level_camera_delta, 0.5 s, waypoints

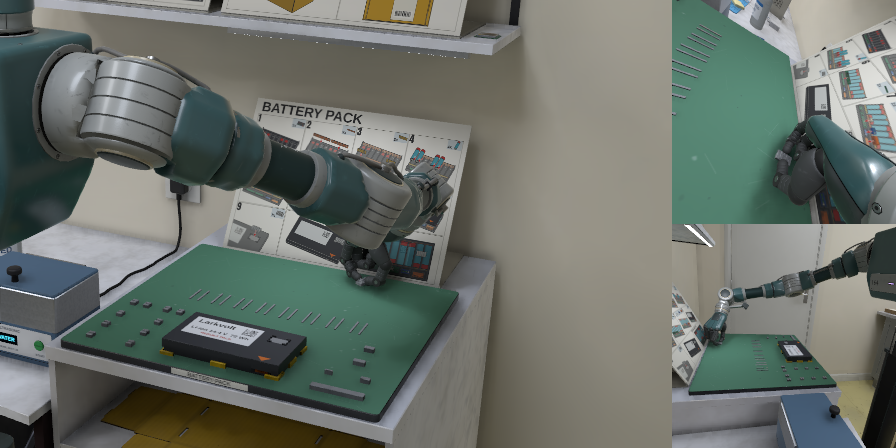R 77 666 1520, -1 100 -1, -71 0 71, 2, tips 18 34 106, 18 58 108, 6 43 67, -10 40 60, -21 40 54. Base. Camera 677, 2 34 94, 100 -4 0

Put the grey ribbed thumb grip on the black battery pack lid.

R499449500500500500498t500507497i501494497m500500497r500501497l499501497 B500500500
